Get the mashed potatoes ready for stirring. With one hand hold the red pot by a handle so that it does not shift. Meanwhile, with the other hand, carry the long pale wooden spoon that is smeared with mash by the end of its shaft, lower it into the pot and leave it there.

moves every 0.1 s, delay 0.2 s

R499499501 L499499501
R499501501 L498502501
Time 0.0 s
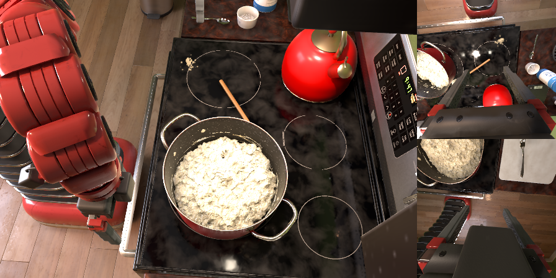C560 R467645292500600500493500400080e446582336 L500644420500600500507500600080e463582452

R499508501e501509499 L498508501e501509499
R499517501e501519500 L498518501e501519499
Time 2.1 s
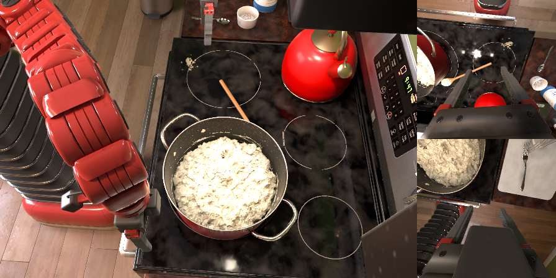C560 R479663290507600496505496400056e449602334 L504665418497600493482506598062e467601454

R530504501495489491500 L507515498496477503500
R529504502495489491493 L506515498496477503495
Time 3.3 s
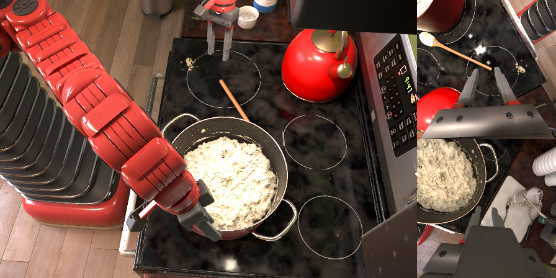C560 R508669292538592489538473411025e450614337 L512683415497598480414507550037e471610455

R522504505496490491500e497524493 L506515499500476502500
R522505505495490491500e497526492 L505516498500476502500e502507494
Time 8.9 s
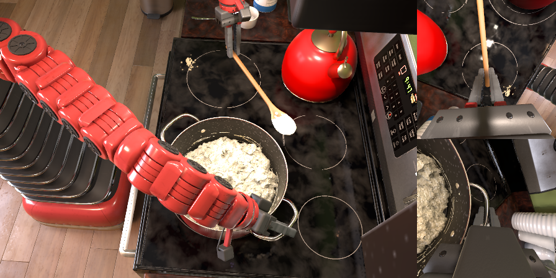C560 R548689296571571497555443439012e459634327 L523681421508598480410499457011e473608457

L499486501
L498495501
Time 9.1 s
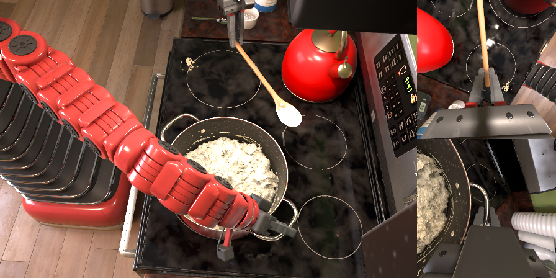C560 R548689296571571497555442439012e459634327 L524674421509598482410500457011e473606457

hold
L499498501500500500500
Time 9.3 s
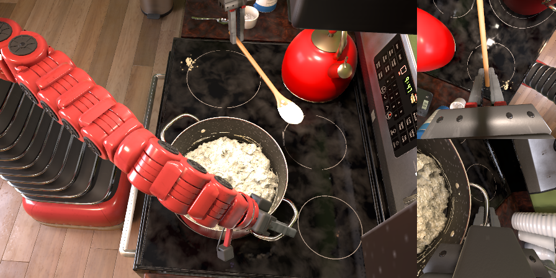C560 R548689296571571497555442439012e459635327 L524673421508598482410500457011e473606457

hold
hold
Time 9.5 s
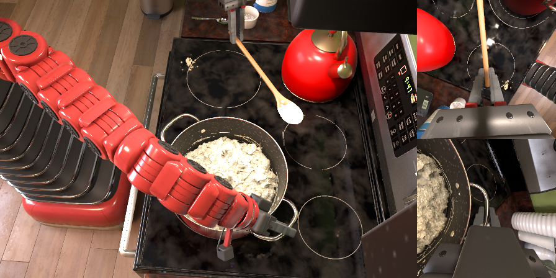C560 R548689296571571497555442439012e459635327 L524673422508598482410500457011e473606457

L491498492499498501500
L483497481498496503500
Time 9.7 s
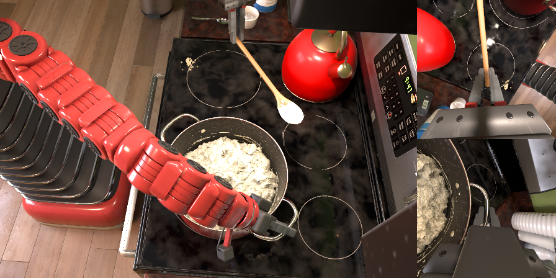C560 R548689296571571497555442439012e459635327 L524673422508598483410500457011e474606456

Re502496498 L472496468497493504500e493503486
L466495460497491506500e491503482
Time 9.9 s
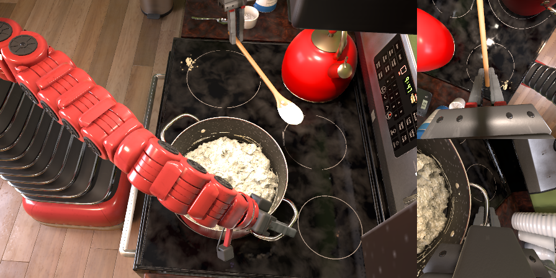C560 R548689296571571497555442439012e459634327 L522673419507598482411498455011e473606455

Re502496497 L461495454496490507500e490504478
L461496453496489507500e491503476
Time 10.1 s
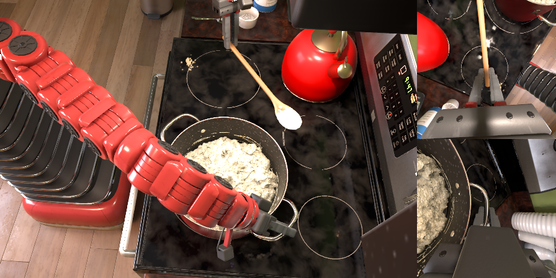C560 R548689296571571497555442439012e459634327 L516673412505598481413495450011e471606453

Re502498498 L461497452497489507500e491502474
L460497452498490507500e491502470
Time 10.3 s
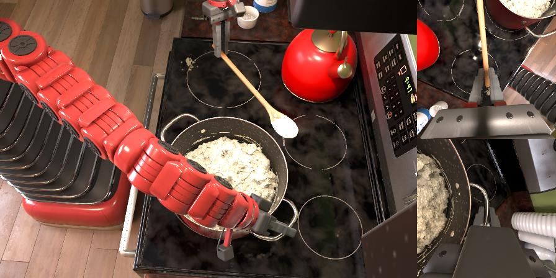C560 R548689296571571497555443439012e459635327 L510672404503598479417490445011e468606449

L460497453499490508500
L459499453500490508500
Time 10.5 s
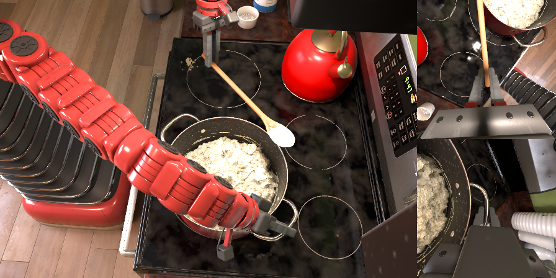C560 R548689296571571497555442439012e459635327 L503672395500598478421486440011e466607444

L459500454501489508500
L459500455501489509500
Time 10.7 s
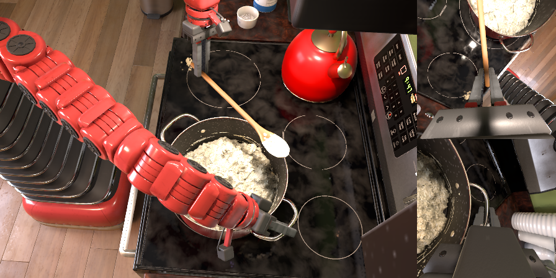C560 R548689296571571497555442439011e459634327 L496672387496598478426482435011e465606438

L458501455503489510500e492495460
L460503456504489511500e495501456
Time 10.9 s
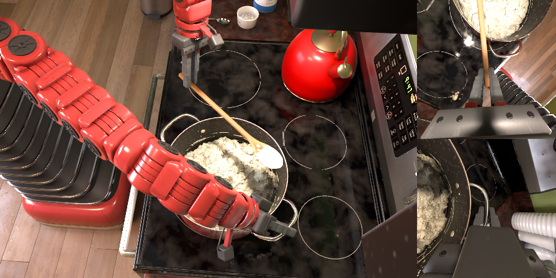C560 R548689296571571497555442439011e459634327 L489672379492597479432479430011e463605432

Re502495499 L462506459506489512500e497502451
L467508466508490513500e499500450
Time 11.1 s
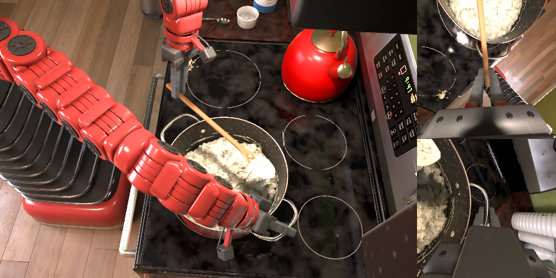C560 R548689296571571497555443439011e459635327 L482673371487597481438477425011e461604425

L475508477508493513500
L484508486508497511500
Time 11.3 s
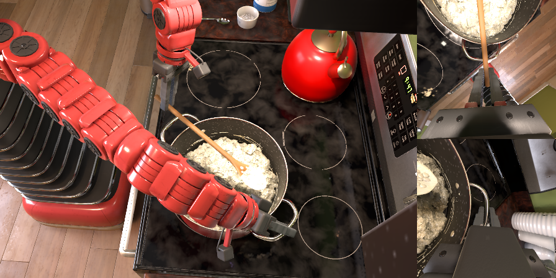C560 R548689296571571497555442439011e459634328 L476674364480597484445475420011e461605416

L492505494506499508500
L495505500505500505500
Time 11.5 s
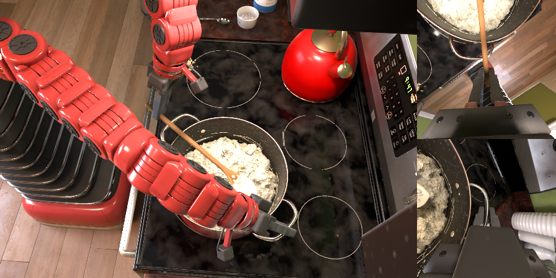C560 R548689296571571497555443439011e459634328 L473676361473595488450475417011e462605409

L497503503503500503500
hold
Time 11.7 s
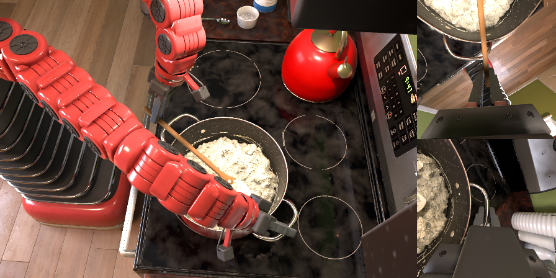C560 R548689296571571497555442439011e459634328 L472677360469595491451476416011e462606405

R498498502
L498500503
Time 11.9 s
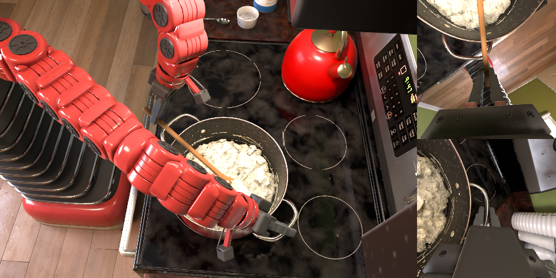C560 R548689296571571497555442439011e459634328 L472677360468594492451476416011e462607404

hold
hold
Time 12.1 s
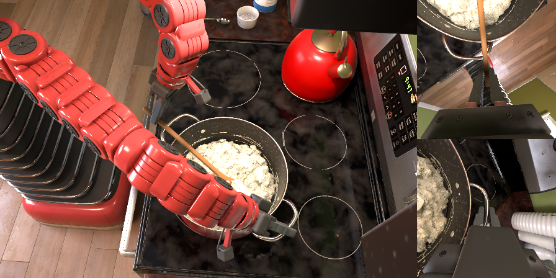C560 R548689296571571497555442439011e459634328 L472677360468594492451476416011e462607403

hold
hold
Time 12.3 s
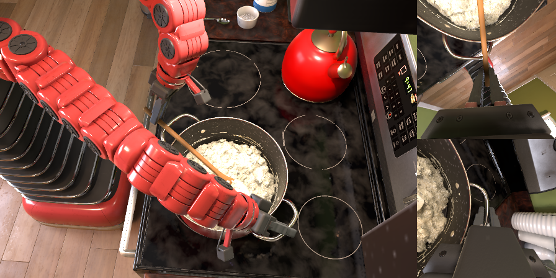C560 R548689296571571497555442439011e459634328 L472677360468594492451476416011e462607404

R498498501 L498500502500500500523
hold
